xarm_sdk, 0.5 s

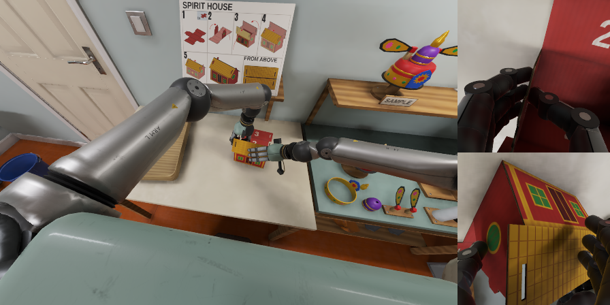R 573 -76 89, 41 54 -73, -55 79 28, 109, tips 0 -64 146, 23 64 147, 0 63 146, -23 61 148. L 630 38 77, 1 15 -99, 0 -99 -15, 0, tips 0 1 140, 23 -8 146, 0 -11 148, -23 -16 145. Base. Camera 124 10 703, 56 9 -82, 16 -99 0
right.set_servo_cartesian([573.1, -76.0, 89.3, 159.3, 38.5, -158.6])
right.set_gripper_position(738)
right.move_thumb(0.0, -63.6, 145.5)
right.move_index(23.0, 64.3, 146.7)
right.move_middle(0.0, 63.5, 146.5)
right.move_ring(-23.0, 60.7, 147.6)
left.set_servo_cartesian([630.1, 37.7, 76.6, -171.2, -0.3, -0.3])
left.set_gripper_position(0)
left.move_thumb(0.0, 1.1, 140.3)
left.move_index(23.0, -8.5, 146.2)
left.move_middle(0.0, -11.5, 147.7)
left.move_ring(-23.0, -16.1, 144.6)
base.move(0.0, 0.0, 0.0)

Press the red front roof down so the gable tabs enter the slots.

right.set_servo_cartesian([576.6, -75.9, 87.4, 159.5, 38.3, -158.8])
right.set_gripper_position(740)
right.move_thumb(0.0, -64.4, 145.6)
right.move_index(23.0, 64.0, 146.3)
right.move_middle(0.0, 63.0, 146.4)
right.move_ring(-23.0, 58.1, 147.6)
left.set_servo_cartesian([628.1, 38.8, 67.7, -171.8, 0.2, -0.6])
left.set_gripper_position(2)
left.move_thumb(0.0, -17.3, 128.4)
left.move_index(23.0, 7.2, 139.4)
left.move_middle(0.0, 8.0, 139.4)
left.move_ring(-23.0, -8.7, 142.3)
base.move(0.0, -0.1, 0.0)
